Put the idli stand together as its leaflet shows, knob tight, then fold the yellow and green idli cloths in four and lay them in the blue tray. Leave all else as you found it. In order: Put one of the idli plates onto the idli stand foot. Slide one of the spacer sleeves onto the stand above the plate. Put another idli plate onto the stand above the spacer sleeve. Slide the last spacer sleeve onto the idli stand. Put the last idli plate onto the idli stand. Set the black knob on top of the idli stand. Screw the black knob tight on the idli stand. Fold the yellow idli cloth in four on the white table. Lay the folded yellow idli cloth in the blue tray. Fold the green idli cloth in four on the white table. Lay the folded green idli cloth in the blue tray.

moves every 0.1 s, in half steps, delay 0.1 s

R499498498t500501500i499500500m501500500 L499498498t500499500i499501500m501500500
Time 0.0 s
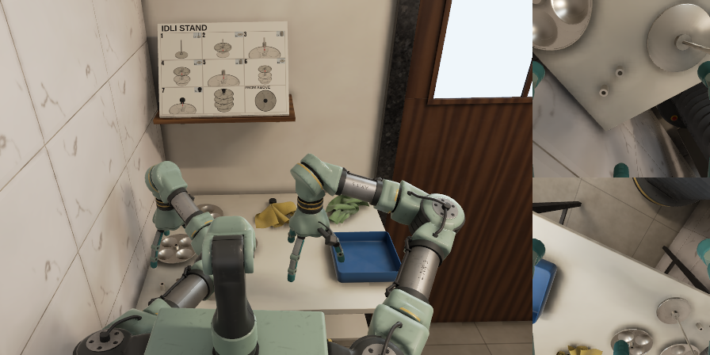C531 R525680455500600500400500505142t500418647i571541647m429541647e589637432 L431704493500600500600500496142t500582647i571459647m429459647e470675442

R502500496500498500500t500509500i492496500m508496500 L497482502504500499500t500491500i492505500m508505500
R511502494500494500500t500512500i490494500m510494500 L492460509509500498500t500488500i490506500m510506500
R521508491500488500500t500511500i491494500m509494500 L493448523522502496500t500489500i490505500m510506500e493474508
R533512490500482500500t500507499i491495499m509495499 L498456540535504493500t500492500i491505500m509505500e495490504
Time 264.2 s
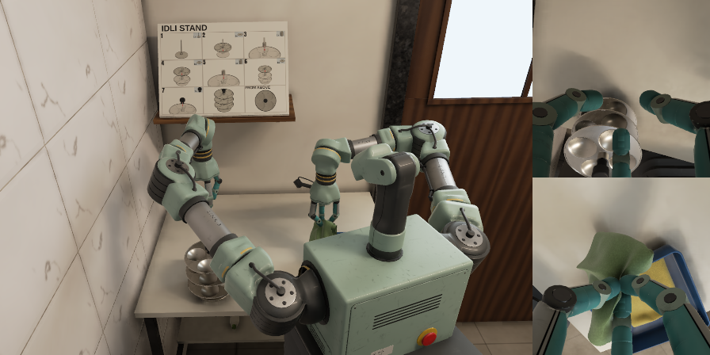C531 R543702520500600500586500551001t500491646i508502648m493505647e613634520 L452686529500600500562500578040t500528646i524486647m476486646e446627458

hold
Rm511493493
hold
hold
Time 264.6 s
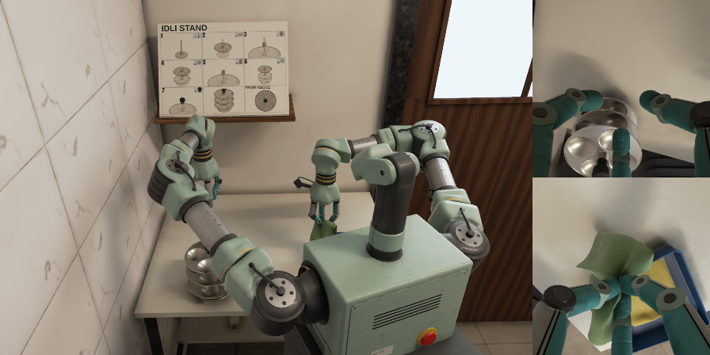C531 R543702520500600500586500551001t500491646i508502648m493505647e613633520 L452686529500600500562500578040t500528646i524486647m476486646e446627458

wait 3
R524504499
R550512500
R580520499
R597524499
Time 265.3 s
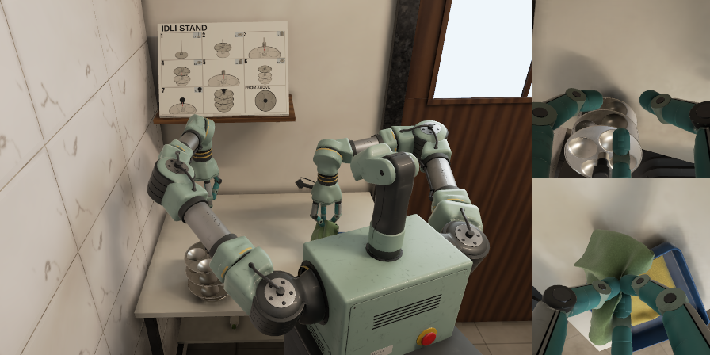C531 R546703521500600500586500551001t500491646i508502648m493505647e616634520 L452686529500600500562500578040t500528646i524486647m476486646e446627458

R606528500
R606532500500500497500
R601538501500500493500
R596542500500500490500
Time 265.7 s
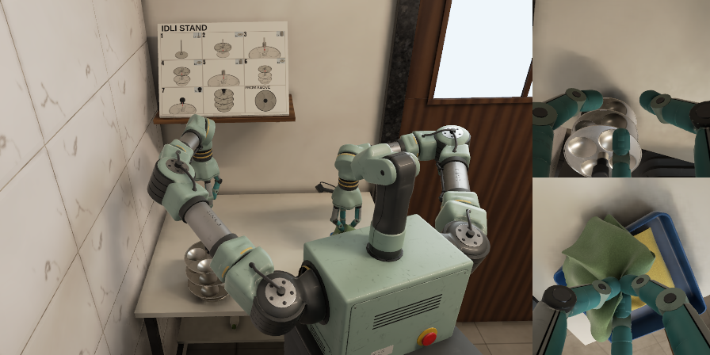C531 R562708521500600500586500551001t500491646i508502648m493505647e631637518 L452686529500600500562500578040t500528646i524486647m476486646e446627458

R590546499499500488500
R582548498501500489500
R570554499500500490500
R556560497
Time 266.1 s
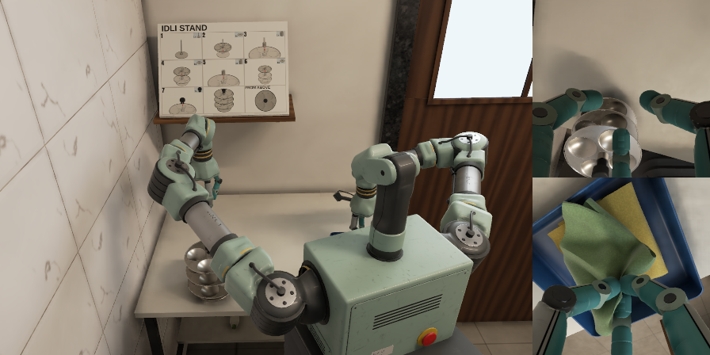C531 R577716521506600500586495551001t500491646i508502648m493505647e643641515 L452686529500600500562500578040t500528646i524486647m476486646e446627458

R540562497499500496500
R529556498
R519550498
R514542499
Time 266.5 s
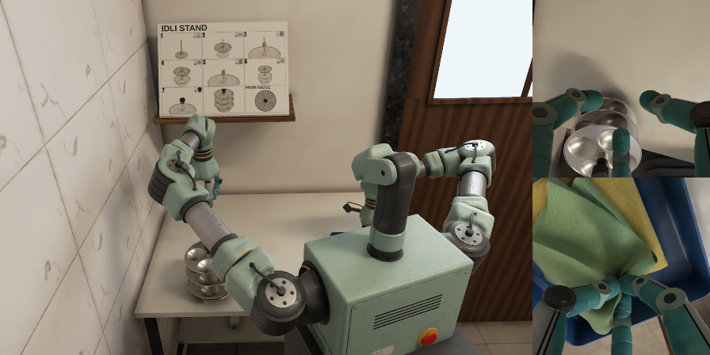C531 R586727521509600500585493551001t500491646i508502648m493505647e648647513 L452686529500600500562500578040t500528646i524486647m476486646e447627458

R509528498t500503498i490497494m506496495
Rt500497500i500502497m499500498
R500502497t500493500i506506498m493503499
Rt500492501i508507499m493504500
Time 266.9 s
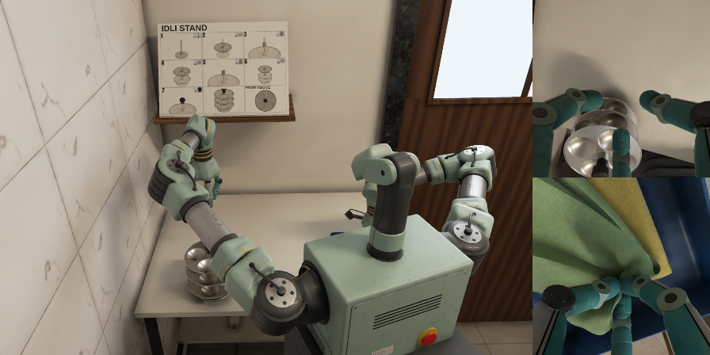C531 R587732521509600500586493551002t500490646i507502647m492505646e648649513 L452686529500600500562500578040t500528646i524486647m476486646e447627458

Rt500495501
Ri504502501
hold
hold
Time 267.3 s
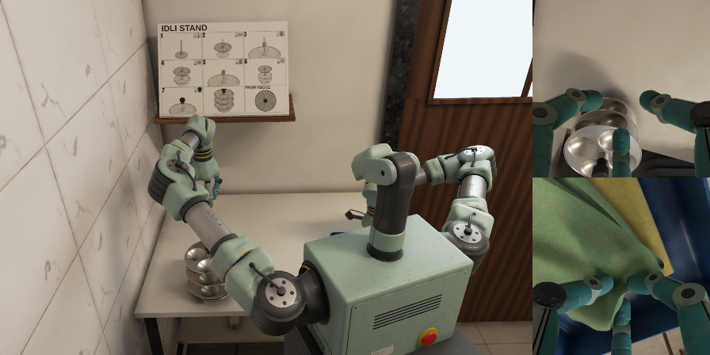C531 R587732521509600500585493551019t500482647i515509647m485509646e648650513 L452686529500600500562500578040t500528646i524486647m476486646e447627458

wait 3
R500494497
R500478497
R499458498
R490442497501500504500
R480436497502500509500m500499500
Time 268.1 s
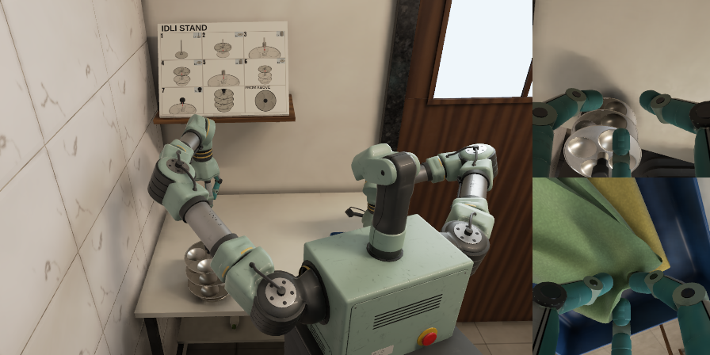C531 R587728521509600500585493551019t500482647i515508647m485509646e649648513 L452686529500600500562500578040t500528646i524486647m476486646e447627458

R472442496500500513500
R468452497500500513500
R476470498500500510500
hold
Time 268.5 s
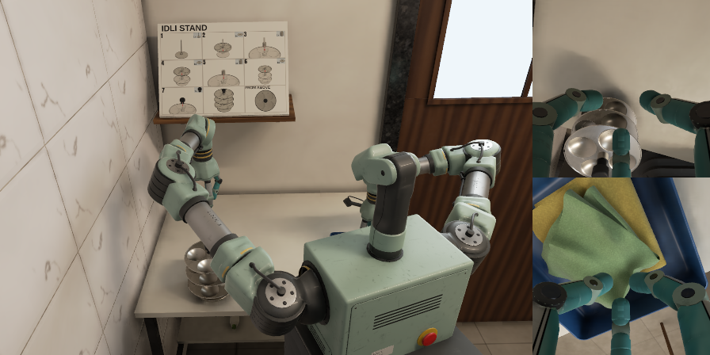C531 R583719521502600500586498551019t500482647i515508647m485508646e650644512 L452686529500600500562500578040t500528646i524486647m476486646e447627458

R496494498500500503500
hold
hold
hold
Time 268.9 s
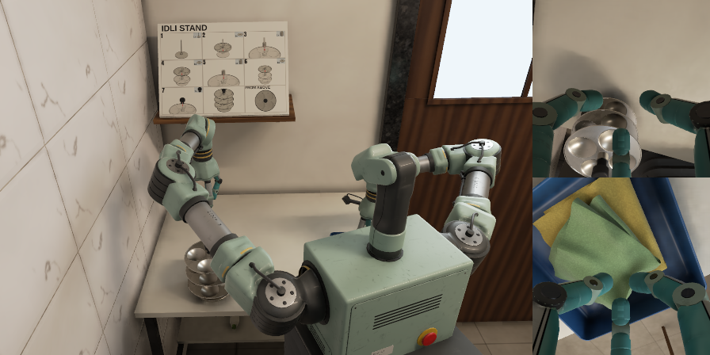C531 R582718521500600500586500551019t500482647i515508647m485508646e650644512 L452686529500600500562500578040t500528646i524486647m476486646e447627458

hold
hold
R499498498
hold
R496498498
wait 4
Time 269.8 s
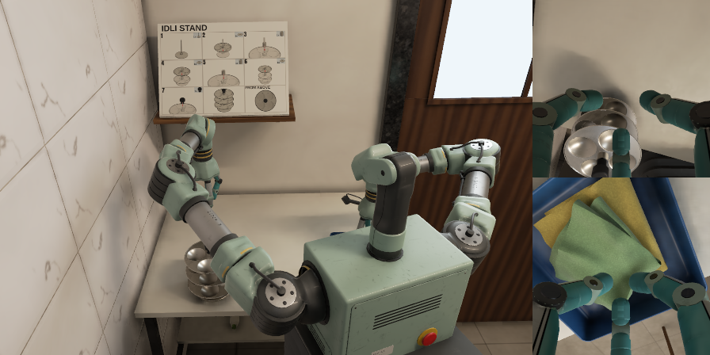C531 R581718521500600500586500551019t500482647i515508647m485508646e649644512 L452686529500600500562500578040t500528646i524486647m476486646e447627458

R499512483t500502499i497498499m502499499
R496528468t500506497i492495496m507496497
R494550459t500502499i497498498m502499499
R494562462t500505498i493497497m507497497
R495562474t500508496i490495494m510495494
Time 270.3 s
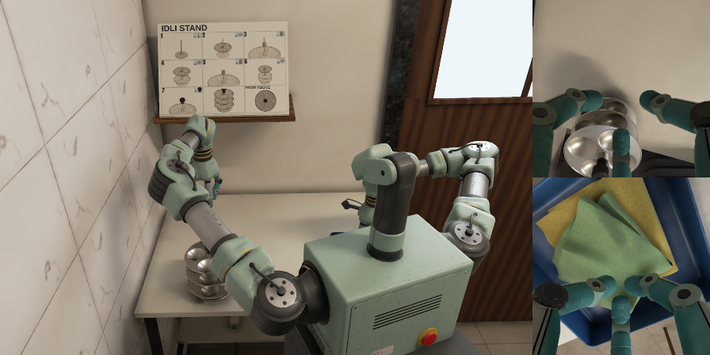C531 R581722518500600500586500551009t500486645i510505644m489506645e649646513 L452686529500600500562500578040t500528646i524486647m476486646e447627458

R496550485t500509496i490494494m511494494
R500530493t500495503i507504504m494504504
R500512497
Rm494504504
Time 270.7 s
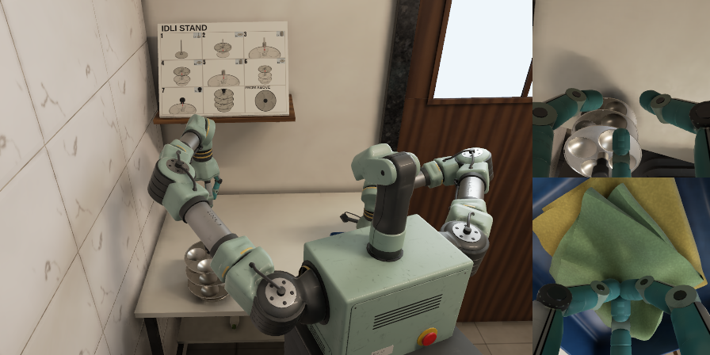C531 R580732515500600500586500552001t500490644i507503643m493504643e647652514 L452686529500600500562500578040t500528646i524486647m476486646e447627458

hold
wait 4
R499500498
Rt500496500i503502500m497502500
Rt500488500i510506500m489506500
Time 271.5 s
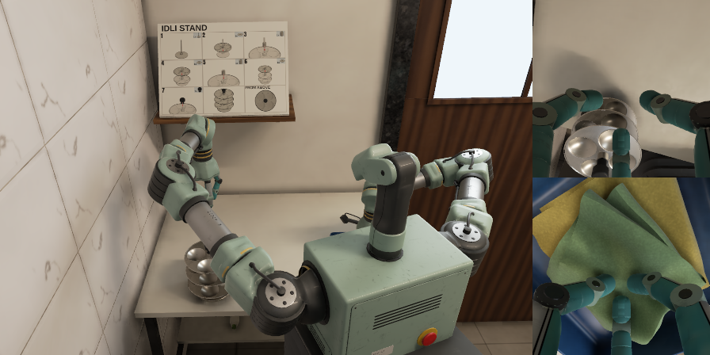C531 R580732515500600500586500551014t500485646i513507646m487508647e647652514 L452686529500600500562500578040t500528646i524486647m476486646e447627458

Rt500481500i517510500m483510500
Rt500482500i517510500m483510500
R502498499
Rm494503500
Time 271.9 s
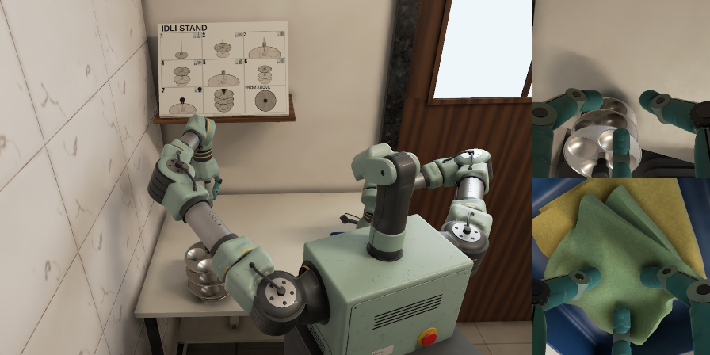C531 R580732515500600500586500551048t500467646i527516647m473516647e647653514 L452686529500600500562500578040t500528646i524486647m476486646e447627458

R502500499i502501500
hold
hold
hold
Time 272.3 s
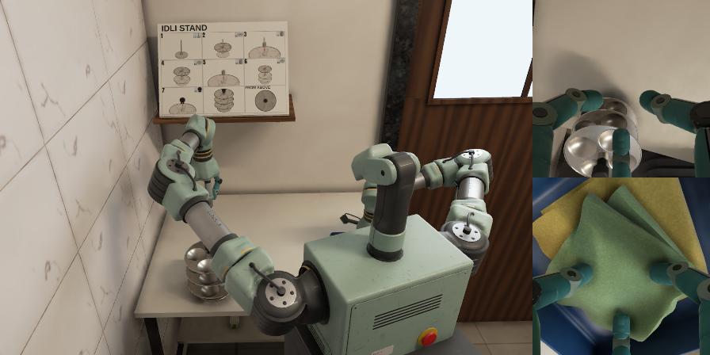C531 R580733515500600500586500551059t500462646i532519646m467519647e647653514 L452686529500600500562500578040t500528646i524486647m476486646e447627458

hold
R500498497i501501500
R500500497
hold
hold
Ri501500501
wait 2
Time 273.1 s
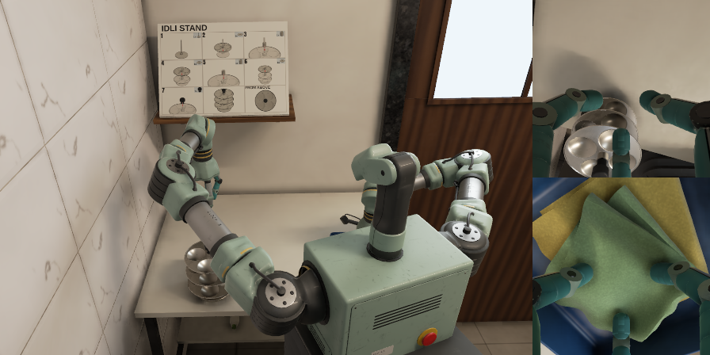C531 R580733515500600500586500551060t500462646i533519647m467519647e647653514 L452686529500600500562500578040t500528646i524486647m476486646e447627458

R499500498
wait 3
R500498497i500500499
R500500497
hold
hold
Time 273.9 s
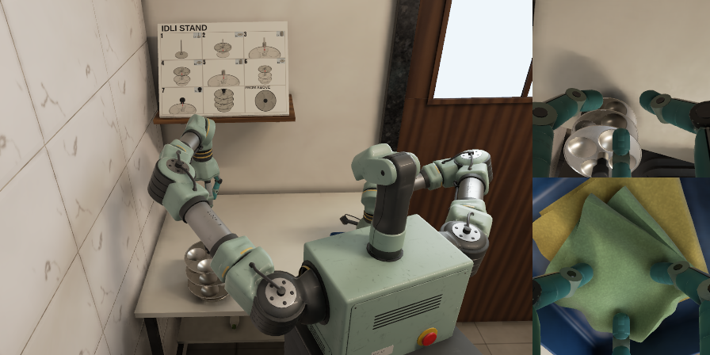C531 R580733515500600500586500551060t500462646i533519647m467519647e647653514 L452686529500600500562500578040t500528646i524486647m476486646e447627458

hold
R500478497
R500458497
R500436497
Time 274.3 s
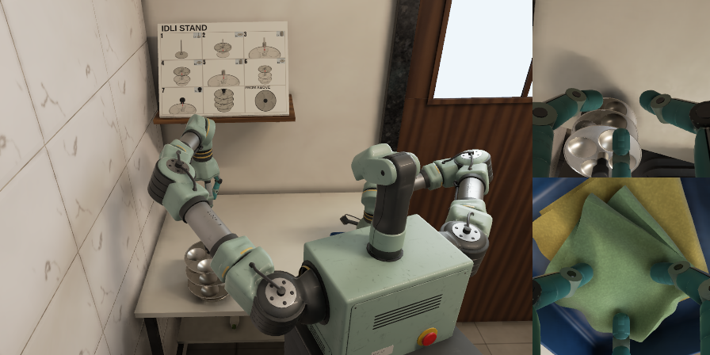C531 R580732515500600500586500551060t500462646i533519646m467519647e647653514 L452686529500600500562500578040t500528646i524486647m476486646e447627458

R500428497
R500432497
R499442498
R500462497
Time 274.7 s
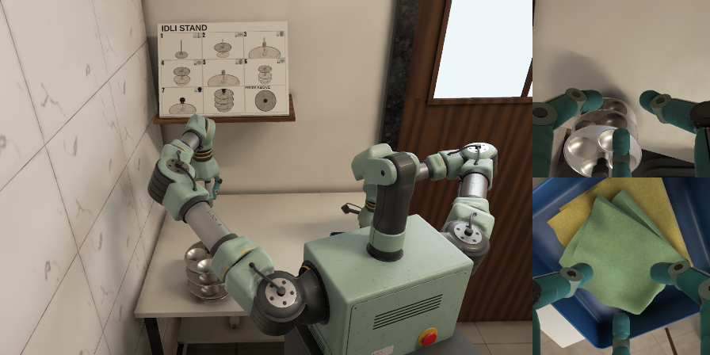C531 R580721515500600500586500551060t500462646i533519646m467519647e649646513 L452686529500600500562500578040t500528646i524486647m476486646e447627458

R499480498
hold
hold
hold
R493470500
